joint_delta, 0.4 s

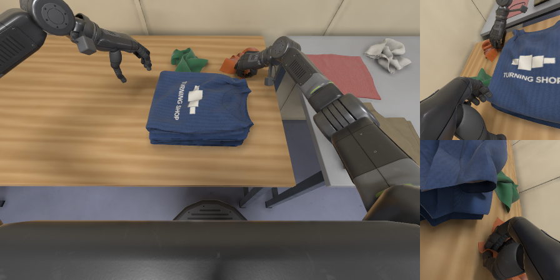R joints 62 17 -50 40 79 -50 -76, 686 -151 814, 36 -7 -93, 31 95 5, 5, tips 17 42 120, 20 61 123, 4 64 124, -13 64 122, -28 66 109. L joints 78 57 -72 96 92 -61 -14, 518 232 980, -1 -1 -100, -65 76 0, 69, tips 15 -5 125, 21 -89 125, 4 -89 125, -13 -89 122, -27 -89 109. Torso joints 301. Base. Head 0 60. Camera 75 2 1372, 46 0 -89, 0 -100 0

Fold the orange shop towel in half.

R503492500484500502493495t500507499i500493499m500496499r500495500l500494500 L500499500498500500499501t500500500i500500500m500500500r500500500l500498499 B500500500
